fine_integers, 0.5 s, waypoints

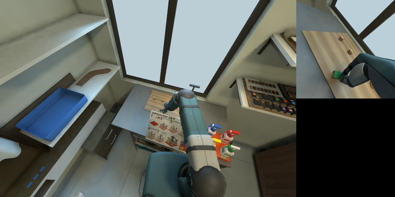R 640 121 40, -10 -2 -99, 98 18 -10, 0, tips 15 39 124, 18 49 125, 6 44 68. Base. Camera 12 187 1028, 60 11 -79, 19 -98 0
64003,12081,4031,-19713,-23594,1185,0,1450,3933,12409,1786,4944,12481,619,4357,6796,0,0,0

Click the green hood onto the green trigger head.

69335,12097,3673,-19861,-23459,1177,0,1472,4334,12181,1797,5140,12501,666,4347,6855,4,-1,3
